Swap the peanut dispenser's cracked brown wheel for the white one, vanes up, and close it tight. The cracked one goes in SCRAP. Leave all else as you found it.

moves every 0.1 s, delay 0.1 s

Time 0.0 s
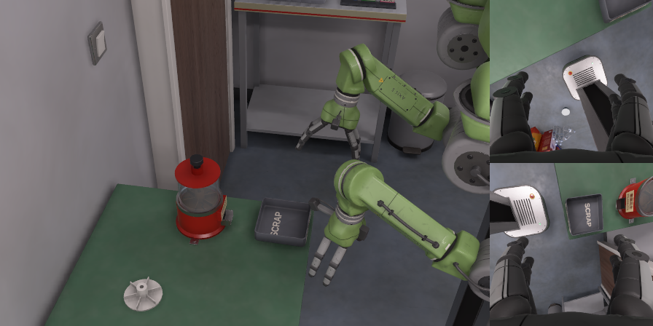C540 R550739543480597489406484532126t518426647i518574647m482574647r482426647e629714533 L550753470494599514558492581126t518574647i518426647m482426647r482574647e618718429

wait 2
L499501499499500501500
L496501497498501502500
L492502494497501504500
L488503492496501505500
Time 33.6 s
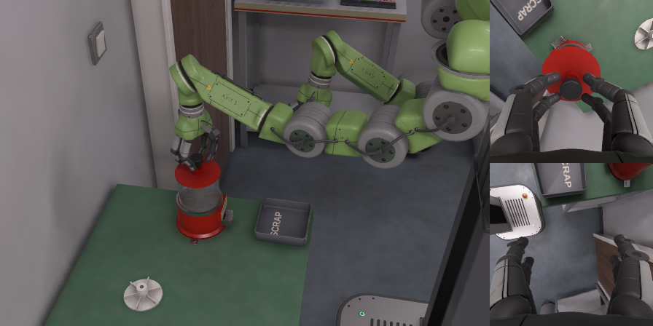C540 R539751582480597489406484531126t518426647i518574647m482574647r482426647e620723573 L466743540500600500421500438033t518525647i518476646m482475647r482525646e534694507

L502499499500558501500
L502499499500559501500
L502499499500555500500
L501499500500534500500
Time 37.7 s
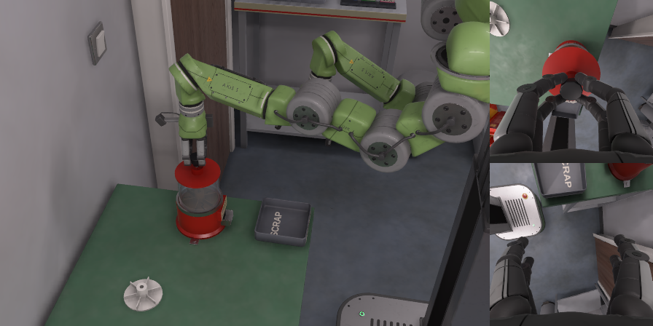C540 R539751582480597489406484531126t518426647i518574647m482574647r482426647e619723573 L466742540500600500497500600010t519512646i518486646m482486645r482514646e535678507

Lt499487494i501518491m501517493r501482492
Li501518491m501517493r501482492
Li501518491m501517493r501482492
L502497499i501518492m501517493r501482492
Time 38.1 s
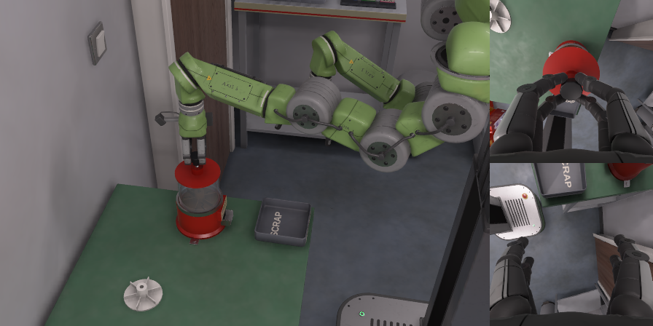C540 R539751582480597489406484531126t518426647i518574647m482574647r482426647e619723573 L466741540500600500496500600010t519512646i518486646m482486646r482514646e535678507

L503488497i501518492m501517493r501482492e501499499
L504480494500501500500i501518492m501517493r501482492e502500497
L509483485500502500500i501518492m502517493r502482492e507509491
L515492474500504500500i502518492m502517493r502482492e514517485
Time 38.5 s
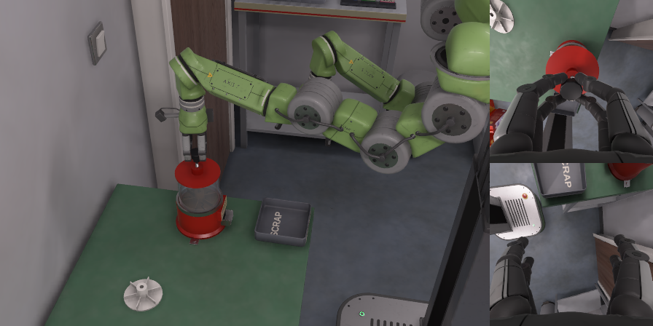C540 R538751582480597489406484531126t518426647i518574647m482574647r482426647e619723573 L466737539500600500497500600010t519512646i518486646m482486646r482514646e536678506

L520509464500507500500i502518492m502517493r502482492
L523523458500509500500i502518492m502517493r502482492
L524534458500510499500t498488494i502518492m502517493r502482492
L523539460500511499500i502518492m502517493r502482492
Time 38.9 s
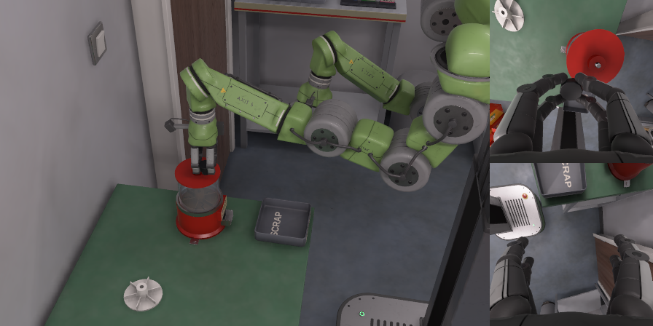C540 R539751582480597489406484531126t518426647i518574647m482574647r482426647e619724573 L475741523499600500508500600010t519512646i518486646m482486646r482514646e549692495

L521543464499512499500i502518492m502517493r502482492
L519545467499511499500i502518492m502517492r502483492
L517548470499510500500i502518492m502517492r502483492
L516550472500508500500i502518492m502517493r502483493
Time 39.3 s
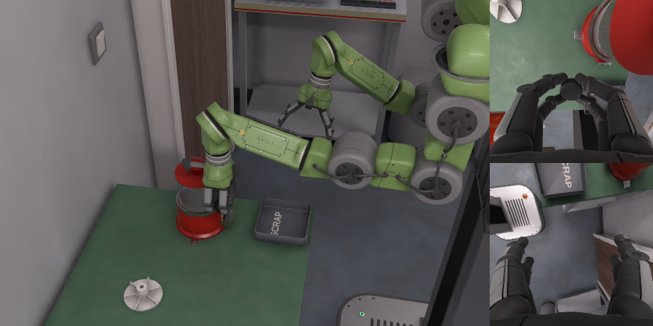C540 R539751582480597489406484531126t518426647i518574647m482574647r482426647e619724573 L484761507500600500525500597010t518513646i518486646m482486646r482514646e560706487

L514552477500507500500i502518492m502517493r502483493
L511551482500506500500i502518492m502517493r502483493
L507545488i502518492m502517493r502483493
L504537494499501501500i502518492m502517493r502483493
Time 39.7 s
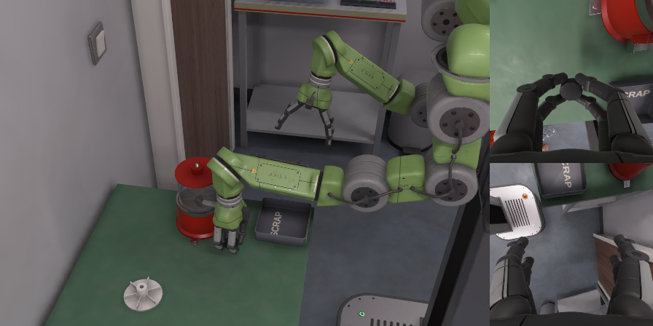C540 R539751581480597489406484531126t518426647i518574647m482574647r482426647e619724573 L489781499501600500534499594010t518513646i518486646m482486646r482514646e564714484

L502527498i502518492m502517493r502483493
L501517500i502518492m502518493r502483493
L501507500i502518492m502518493r502483493
Li502518492m502518492r502483493
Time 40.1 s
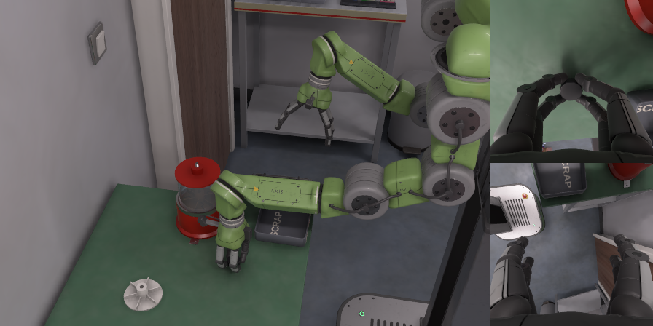C540 R538751582480597489406484531126t518426647i518574647m482574647r482426647e619724573 L490794497501600500535500594010t518513646i518486646m482486646r482514646e565718483

Li502518492m502518492r502483493
Li502518492m502518492r502483493
L501500500501501500500t499490496i502514494m502513494r502487494
Lt500497499i501505499m501505499r501495499
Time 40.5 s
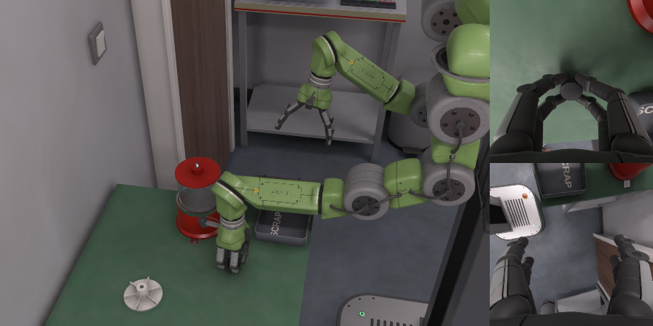C540 R539751582480597489406484531126t518426647i518574647m482574647r482426647e619724573 L490794497500600500535500594010t518513646i518486646m482486646r482514646e565718483

L501499500500502500500t500501500i500499500m500499500r500501500
L501499500500503500500t500501500i500499500m500499500r500501500
L501500499500503500500t500502500i500499500m500498500r500501500
L501500499500503500500t500502500i500498500m500498500r500502500
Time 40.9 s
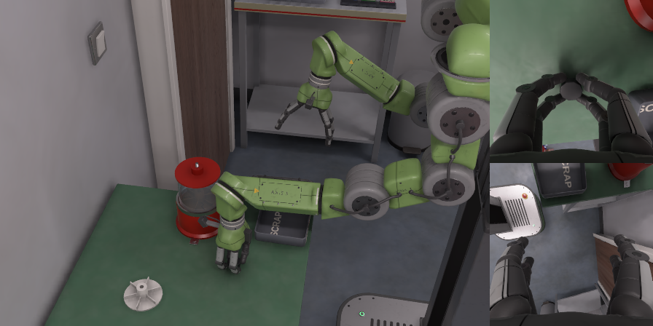C540 R539751582480597489406484531126t518426647i518574647m482574647r482426647e619724573 L490794498500600500539500592014t519514646i518484646m482484646r482516646e565718483

L501499500500503500500t499506500i500494500m500494500r500506500
L501499500500503500500t499514500i500486500m500487500r500513500
L500498500500502500500t500518500i500481500m500481500r500518500
L500489500500501500500t500518500i500481500m500482500r500518500
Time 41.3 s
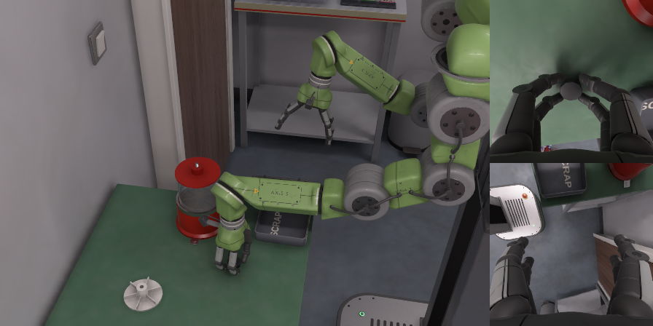C540 R539751582480597489406484531126t518426647i518574647m482574647r482426647e619724573 L490794497500600500543500591034t518525646i518475646m482475646r482524647e565718483

L501478501500501501500t500516500i500483500m500483500r500517500
L501468506501500504500t500516500i500483500m500483500r500517500e508497500
L500462513502500506500t500517500i500483500m500482500r500518500e512496501
L499457519504500510500t500517500i500482500m500482500r500518500e516495501
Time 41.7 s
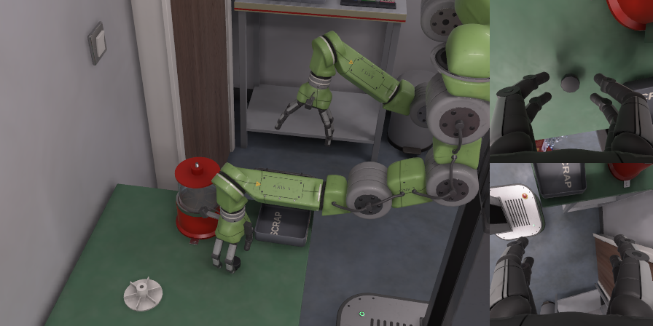C540 R538751582480597489406484531126t518426647i518574647m482574647r482426647e619724573 L490786499498600501543500590073t518544646i518456647m482456647r482543647e567717483

L498455524505500514500t500514501i500482500m500482500r500518500e520497500
L498456527507500516500t500518500i500482500m500482500r500518500e521500500
L497458530508500517500r500513500e520501499
L494460532509500518500r500507499e517502500
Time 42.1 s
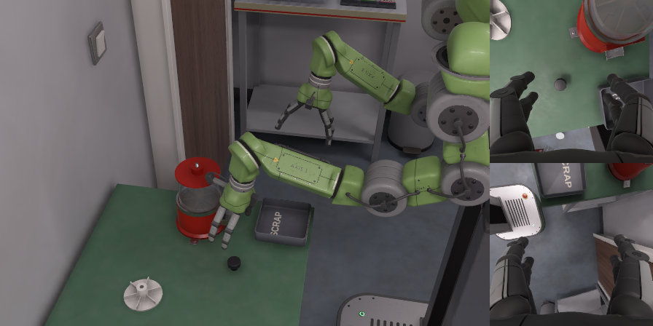C540 R539751582480597489406484531126t518426647i518574647m482574647r482426647e619723573 L488764510475596509543503590125t518570647i518429647m482429647r482570647e578716483

L492463533510500517500e513503500
Re499500500 L489469534510500515500e506504502
L487476534508501513500
L485487530506501510500
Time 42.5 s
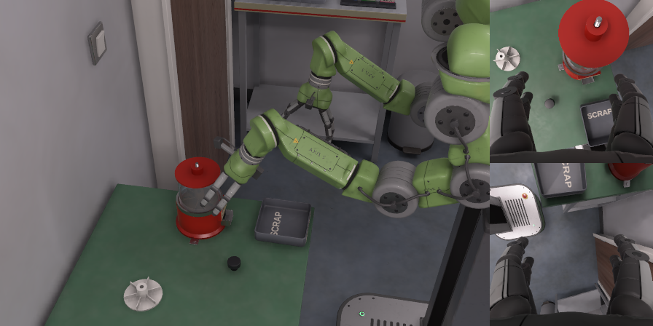C540 R539751582480597489406484531126t518426647i518574647m482574647r482426647e619723573 L482749526452585521542501591126t518574647i518426647m482426647r482574646e580717485

L483498525505501507500
L484508518503500504500
L486515512502500502500
L487518507
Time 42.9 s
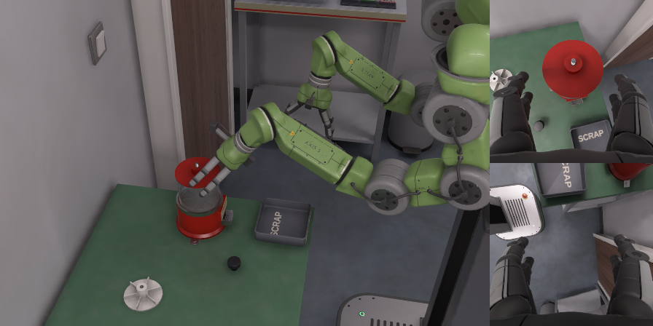C540 R538751582480597489406484531126t518426647i518574647m482574647r482426647e619723573 L475748535445580526543500590126t518574647i518426647m482426647r482574646e577718487

L488517505
L490516504
L491516504
L491514504
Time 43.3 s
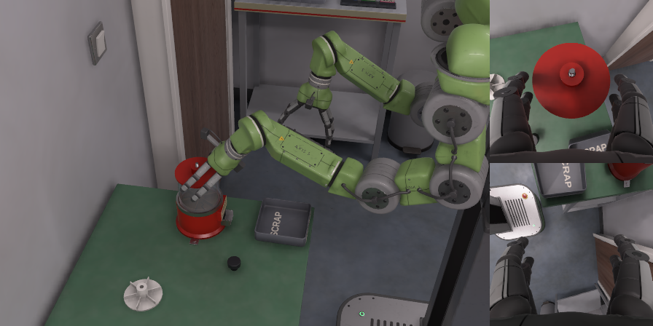C540 R539751582480597489406484531126t518426647i518574647m482574647r482426647e619723573 L470756538445579527543500590126t518574647i518426647m482426647r482574646e573719489

L493510503500500501500
L497505501
hold
hold
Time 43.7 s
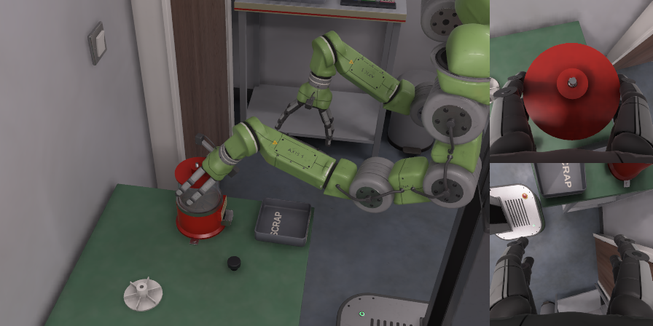C540 R538751582480597489406484531126t518426647i518574647m482574647r482426647e619723573 L466761540445579527543500590126t518574647i518426647m482426647r482574646e571720490

Li500503500m500503500r500497500
L501500500i500508500m500508500r500491500
Li500512500m500511500r500488500
Li500498500m500511499r500488500
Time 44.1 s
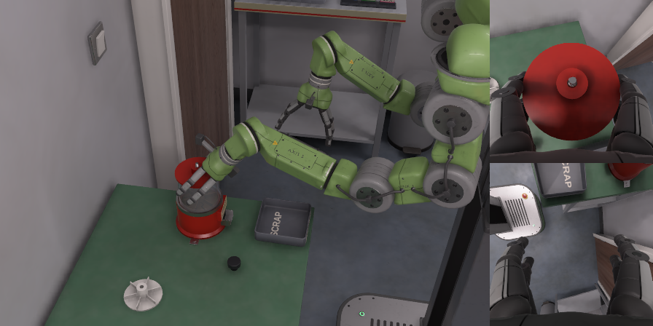C540 R539751582480597489406484531126t518426647i518574647m482574647r482426647e619723573 L466761540445579527543500590125t518574646i518434647m482435647r482565647e570720490

Lm500510499r500488500
Lt500498500i500504500m500499500r500499500
Lt500494502i500514502m500504502r500496502
Lt500490503i500518502m500512503r500489502
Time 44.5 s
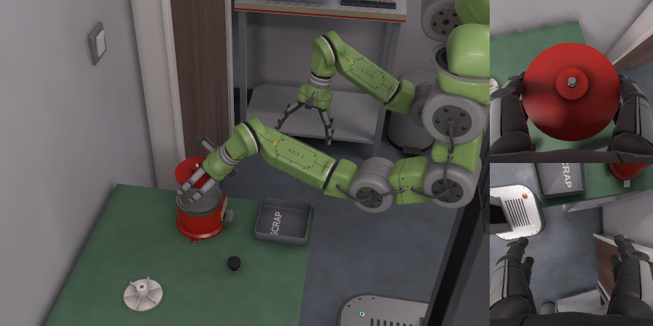C540 R539751582480597489406484531126t518426647i518574647m482574647r482426647e619723573 L466761540445579527543500590122t518573647i518435647m482439647r482560647e571720490

L501497499t500489503m500513502r500485502
L501487499t500490503
L500475500m500512501r500485501
L500466500
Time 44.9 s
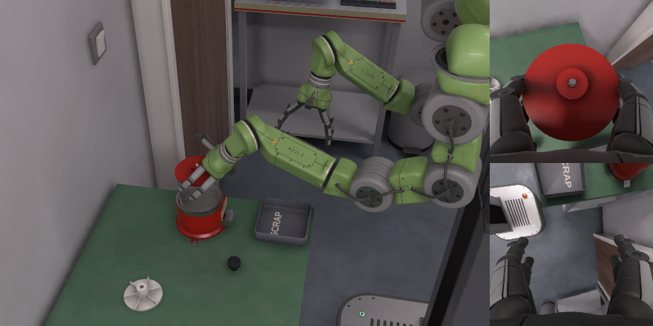C540 R538751582480597489406484531126t518426647i518574647m482574647r482426647e619723573 L466758540445579527543500590116t518570647i518437647m482440647r482558648e570719490

L501461499r500486501
L501454499500499500500
L498449498
L494447495500499500500
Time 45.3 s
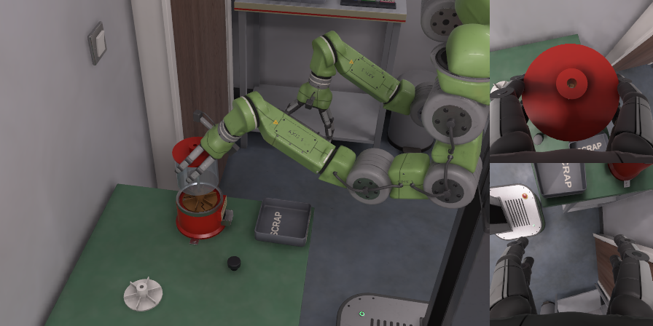C540 R539751582480597489406484531126t518426647i518574647m482574647r482426647e619723573 L466737539444579526542500591117t518570647i518437647m482440647r482558648e567712492

L489449492500498500500
L481460487500497500500
L473475482500496500500
L468498478500496500500
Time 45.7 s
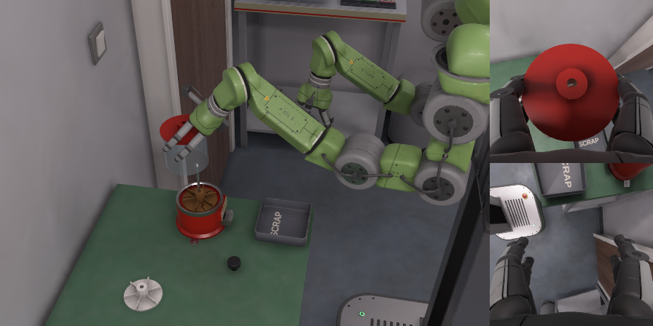C540 R539751582480597489406484531126t518426647i518574647m482574647r482426647e619723573 L459721535443579524539500592117t518570647i518437647m482440647r482558647e561705493

L467519476500495500500
L469533477500495501500
L473540480500495501500
L477544483500494501500t500493502i500512503m500513502
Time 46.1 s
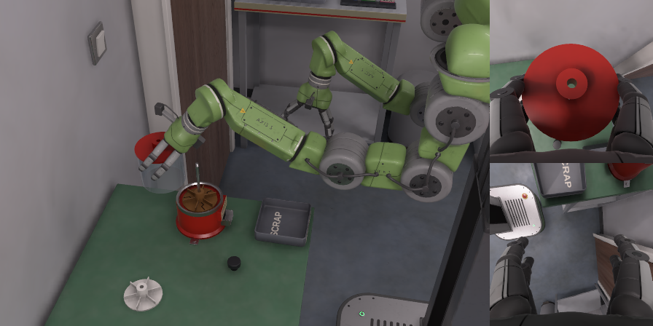C540 R538751582480597489406484531126t518426647i518574647m482574647r482426647e619723573 L443733524442579520532499595117t518570647i518437647m482440647r482558648e551704491

L479546485500495501500
L482548487500496501500
L484550488500496501500
L487551490500496501500
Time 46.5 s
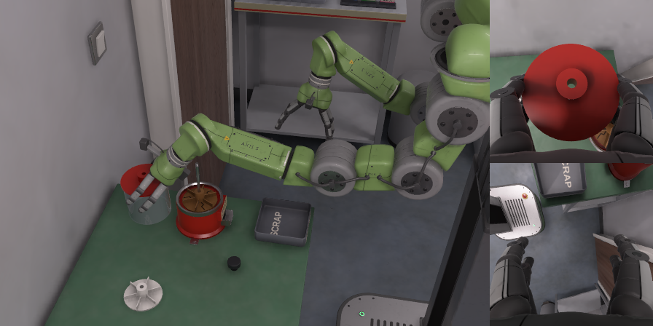C540 R539751582480597489406484531126t518426647i518574647m482574647r482426647e619723573 L434755518441579516525499597117t518570647i518437647m482440647r482558647e546708490

L490551492
L494548495500499501500
L498542497500499501500
L500531498
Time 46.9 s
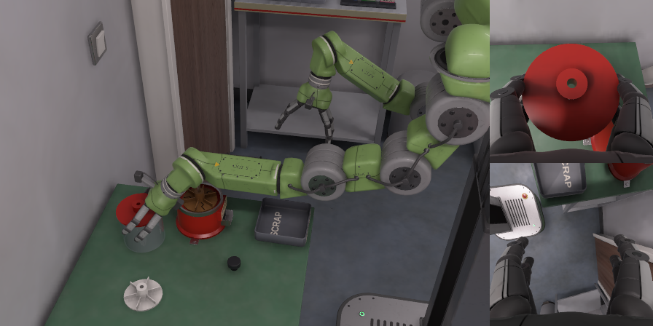C540 R538751582480597489406484531126t518426647i518574647m482574647r482426647e619723573 L430773515441579514522499597117t518570647i518437647m482440647r482558648e542709490

L502520499
L502509500
hold
hold
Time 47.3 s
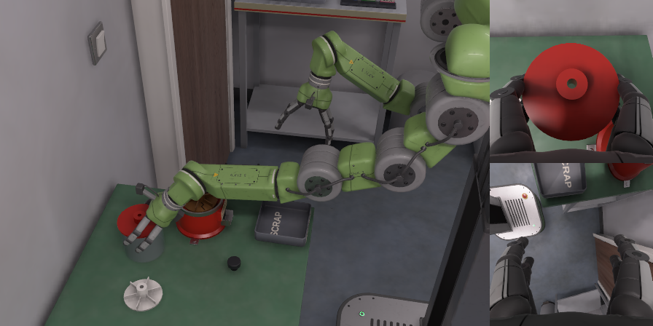C540 R539751582480597489406484531126t518426647i518574647m482574647r482426647e619723573 L430781515440579514522499598117t518570647i518437647m482440647r482558647e540710490

hold
L502501500t500495502i500510502m500510501r500490501
Lt500498501i500503501m500503501r500497501
Lt500501500i500499500m500499500r500501500
Li500499500m500499500r500501500
Lt500501500i500499501m500498500r500502500
Lt500501500i500499501m500498500r500503500
Lt500503500i500495501m500493500r500508500
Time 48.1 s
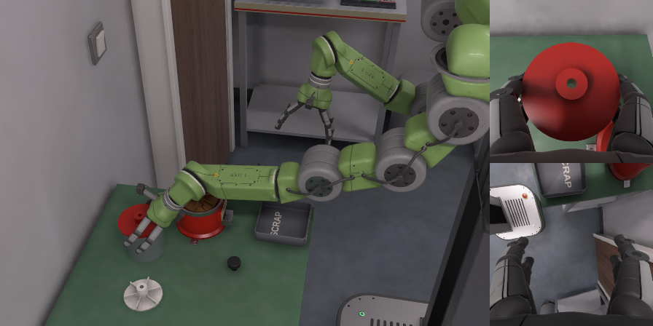C540 R539751582480597489406484531126t518426647i518574647m482574647r482426647e619723573 L430781515440579514522499598125t519574646i518432646m482437647r482560648e540710490

Li500493500m500491500r500512500
Lt500500501i500494500m500492499r500510499
Lt500498500r500506499
L501498500
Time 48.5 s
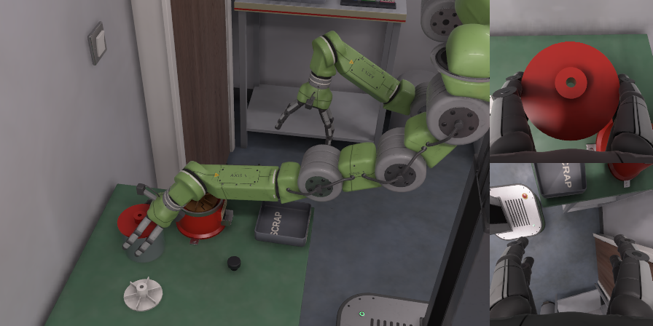C540 R539751582480597489406484531126t518426647i518574647m482574647r482426647e619723573 L430781515440579514522500597126t519577646i518423646m482427647r482572647e540711490

L501491499t500497500i500502501m500499500
L501482500i500503501
L500474500t500499500
L501471500t500501500
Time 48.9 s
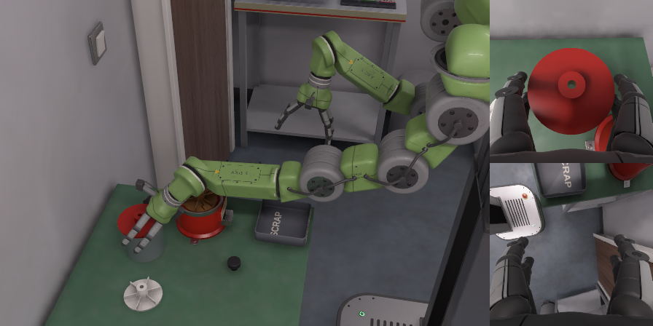C540 R538751582480597489406484531126t518426647i518574647m482574647r482426647e619723573 L430776515440579514522500597126t519573647i518425647m482426646r482574647e541710490

L501474499t500501500i500501500
L501482500
L501491500
hold
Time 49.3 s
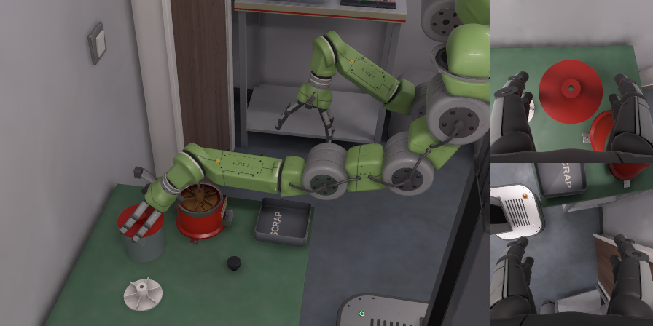C540 R539751582480597489406484531126t518426647i518574647m482574647r482426647e619723573 L430767515440579514522500598126t519574647i518426647m482426647r482574647e543709489

hold
hold
L508490498t500497500i500502500m500503500r500497500
L517480497t500491500i500508500m500509500r500492500
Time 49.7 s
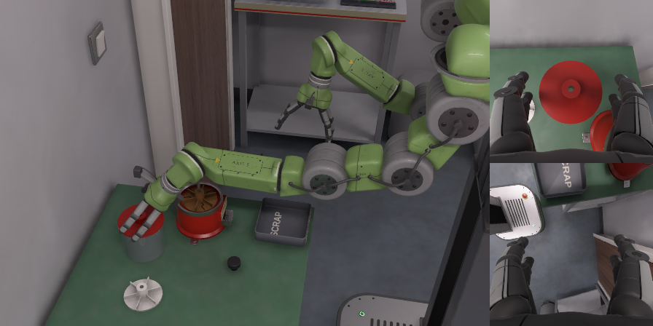C540 R538751582480597489406484531126t518426647i518574647m482574647r482426647e619723573 L431766515440579514522500598126t519574647i518427647m482426647r482573647e543709489

L525474498500501500500t500488500i500511500m500512500r500488500
L531471499500502500500t500490500i500511500m500511500r500489500
L535470500500503500500t500493500i500510500m500511500r500489500
L537472503500504500500t500494500i500510500m500511500r500489500
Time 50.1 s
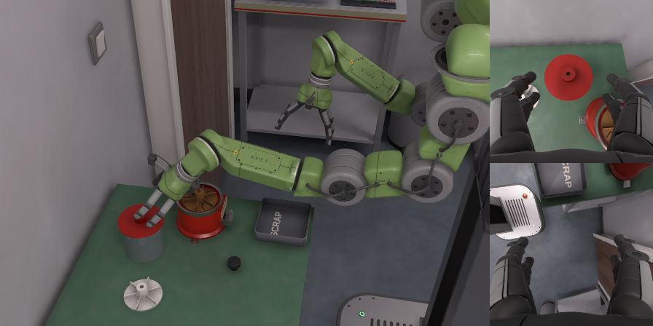C540 R539751582480597489406484531126t518426647i518574647m482574647r482426647e619723573 L444753514440579515525500597103t519560647i518441647m482441647r482558647e556712487

L538475506500505500500t500495500i500510500m500511500r500489500
L540477507500505500500t500494500i500510500m500511500r500489500
L541480510500505500500t500493500i500510500m500511500r500489500
L541484514500505500500t500492500i500511500m500511500r500489500
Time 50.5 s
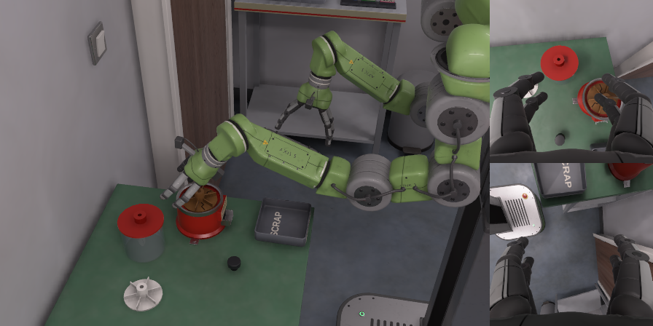C540 R538751582480597489406484531126t518426647i518574647m482574647r482426647e619723573 L458744517440578519531500595086t519553647i518452647m482454647r482546647e566713486

L538492517500506500500t500491500i500511500m500512500r500488500
L534501521500506500500t500491500i500511500m500512500r500488500
L524512524500505499500t500491500i500511500m500505500r500495500
L513521525501504499500t500491500i500505500m500505500r500495500
